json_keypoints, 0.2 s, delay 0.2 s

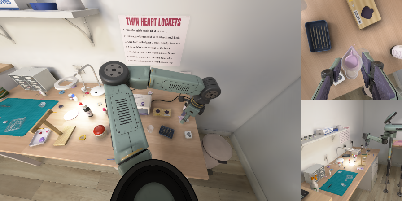R 596 -166 82, 9 16 -98, 88 -47 1, 41. Base. Head 4 45. Camera 237 6 576, 70 5 -71, 7 -100 0
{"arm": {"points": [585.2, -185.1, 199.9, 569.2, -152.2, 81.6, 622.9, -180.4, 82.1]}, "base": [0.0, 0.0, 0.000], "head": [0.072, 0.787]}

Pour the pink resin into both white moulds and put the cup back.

{"arm": {"points": [497.2, -238.1, 193.8, 490.0, -202.2, 75.7, 533.0, -243.1, 75.6]}, "base": [-0.1, 0.2, 0.000]}
